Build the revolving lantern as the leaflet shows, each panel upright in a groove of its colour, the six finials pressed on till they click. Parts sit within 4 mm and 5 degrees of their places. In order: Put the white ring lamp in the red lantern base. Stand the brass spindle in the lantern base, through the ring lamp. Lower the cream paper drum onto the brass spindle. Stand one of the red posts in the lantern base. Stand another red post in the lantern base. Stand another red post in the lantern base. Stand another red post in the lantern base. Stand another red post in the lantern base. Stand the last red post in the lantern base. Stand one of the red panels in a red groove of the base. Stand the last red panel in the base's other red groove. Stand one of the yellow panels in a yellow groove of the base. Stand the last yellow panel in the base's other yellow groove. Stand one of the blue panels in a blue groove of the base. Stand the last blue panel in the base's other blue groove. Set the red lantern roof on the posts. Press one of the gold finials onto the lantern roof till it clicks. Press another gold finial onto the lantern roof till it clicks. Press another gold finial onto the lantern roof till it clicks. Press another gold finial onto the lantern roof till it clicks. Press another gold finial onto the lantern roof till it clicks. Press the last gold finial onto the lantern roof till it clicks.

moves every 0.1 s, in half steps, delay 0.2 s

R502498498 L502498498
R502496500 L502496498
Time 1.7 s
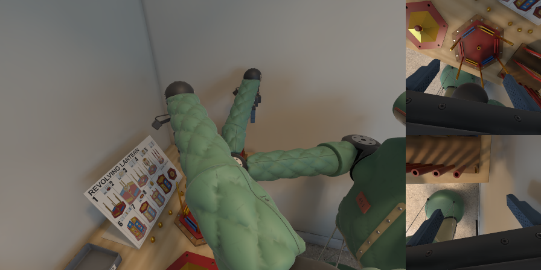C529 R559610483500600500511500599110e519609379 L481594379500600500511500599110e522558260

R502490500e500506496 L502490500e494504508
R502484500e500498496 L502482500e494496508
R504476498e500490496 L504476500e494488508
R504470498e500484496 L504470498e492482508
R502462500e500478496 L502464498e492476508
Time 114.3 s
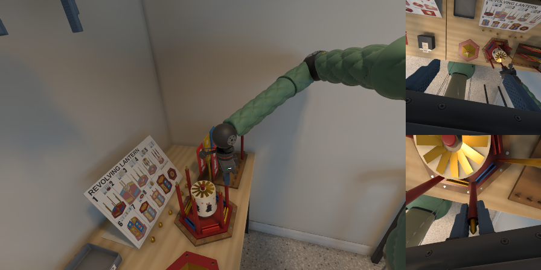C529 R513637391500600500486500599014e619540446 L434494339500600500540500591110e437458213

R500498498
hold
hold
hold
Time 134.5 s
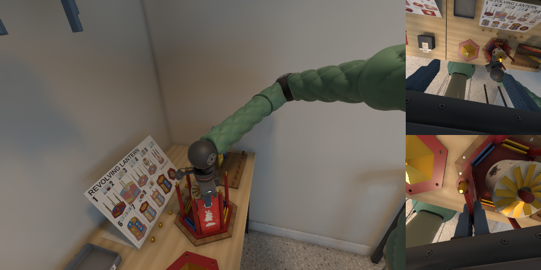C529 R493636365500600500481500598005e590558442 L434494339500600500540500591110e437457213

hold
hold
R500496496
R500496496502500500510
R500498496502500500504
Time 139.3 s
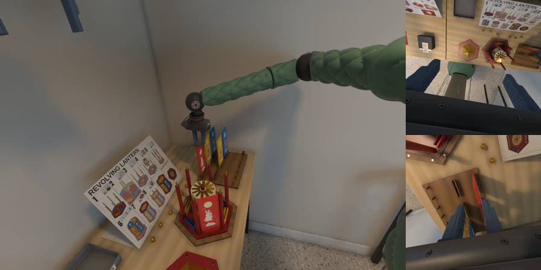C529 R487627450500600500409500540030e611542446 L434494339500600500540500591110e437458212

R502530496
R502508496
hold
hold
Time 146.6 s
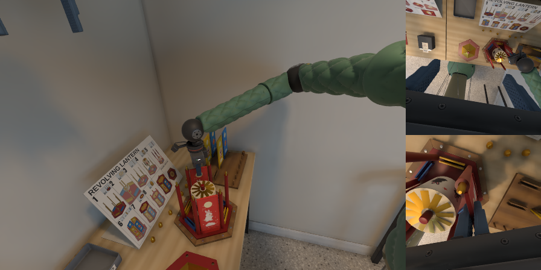C529 R485636407500600500481500598005e602550445 L434494339500600500540500591110e437458213

hold
hold
hold
hold
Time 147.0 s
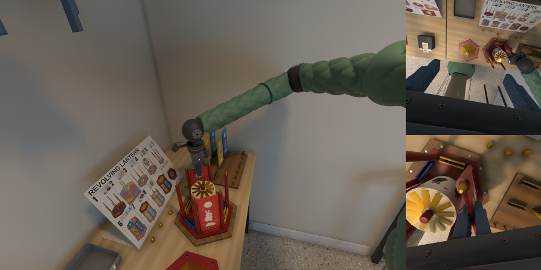C529 R485636407500600500481500598008e602550445 L434494339500600500540500591110e437458213

R502490498
R502482498
R502476498
R500474498
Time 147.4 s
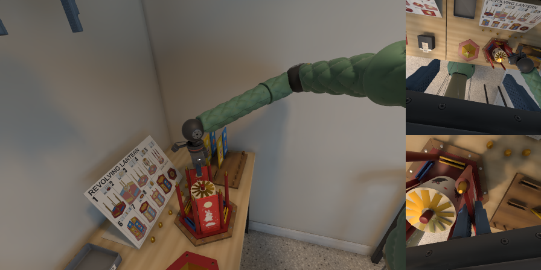C529 R485636407500600500481500598008e602550445 L434494339500600500540500591110e437458213

R500474498
R502472496
R502472496
R502470496
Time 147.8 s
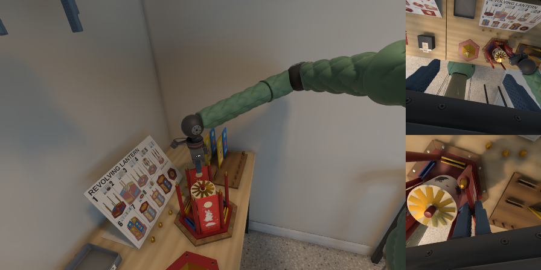C529 R485631407500600500481500598008e603548445 L434494339500600500540500591110e437458212

R500466498
R500464498
R500472498
hold
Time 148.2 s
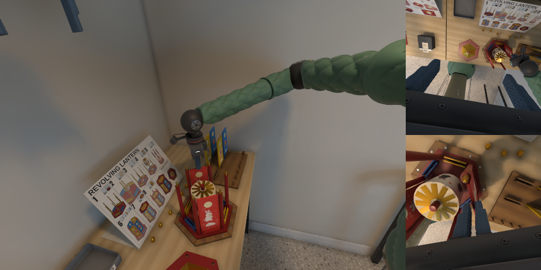C529 R485625407500600500481500598008e603547445 L434494339500600500540500591110e437458213

hold
hold
hold
hold
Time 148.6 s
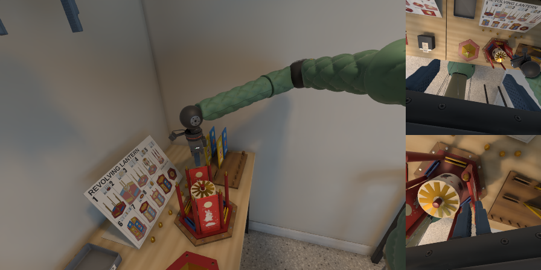C529 R485623407500600500481500598008e604546445 L434494339500600500540500591110e437458213

R508494506500492500522
R513492519500482500500
R522488541502472500500
R531486560502466500500
R540486576500464500500
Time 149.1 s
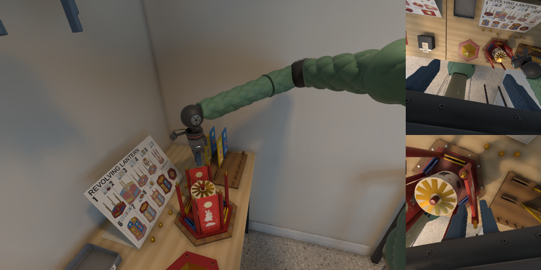C529 R486622410500600500473500596030e607545446 L434494339500600500540500591110e437457213

R544488584500462500500e542478500
R546488588500462500500e542476500
R546490590500462500500e542480498
R546494590500462500500e536484498
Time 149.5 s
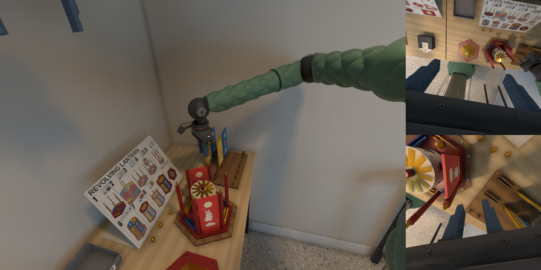C529 R494621426500600500449500586030e618539446 L434494339500600500540500591110e437457212

R548498590502462500500
R548502590502464500500
R544508586500464500500
R542520582500462500500
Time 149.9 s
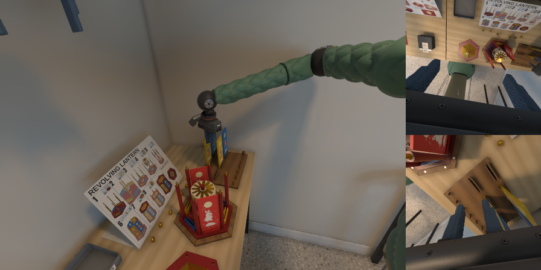C529 R503620445500600500428500569030e628535445 L434495339500600500540500592110e437458212

R540530576502464500500
R533542562502466500500
R524552543500472500500
R511552521500482500500
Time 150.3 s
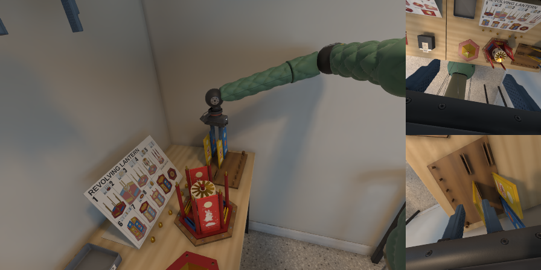C529 R512626463500600500413500549030e633534444 L434494339500600500540500591110e437458212

R506546506502490500500
R502524498
R502506498
hold
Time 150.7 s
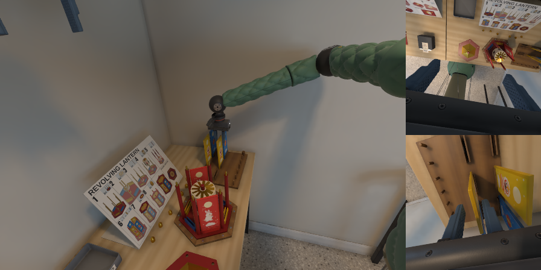C529 R514636467500600500407500538030e631537444 L434494339500600500540500591110e437458212

hold
R502496496500500500470
hold
hold
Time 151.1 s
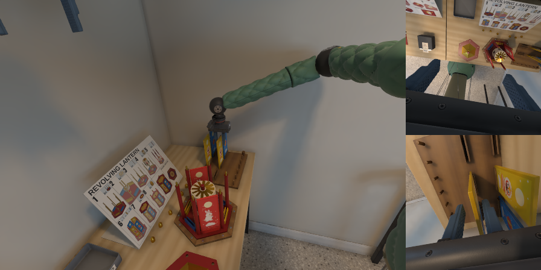C529 R514637467500600500407500538030e631537444 L434494339500600500540500591110e437458212

R500496498
hold
hold
R502468496
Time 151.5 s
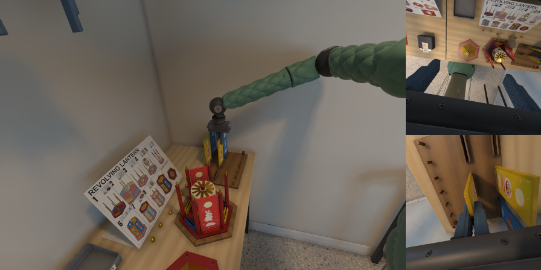C529 R514637467500600500407500538005e631537444 L434494339500600500540500591110e437458212

R502438496
R502408490
R501394480
R500390460500498500500
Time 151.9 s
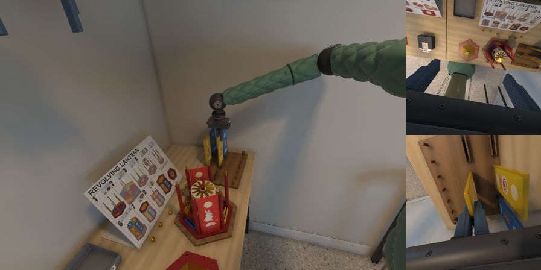C529 R514629467500600500407500538005e633535444 L434494339500600500540500591110e437458212

R501398440
R500408424
R502418416498498500500
R501426408
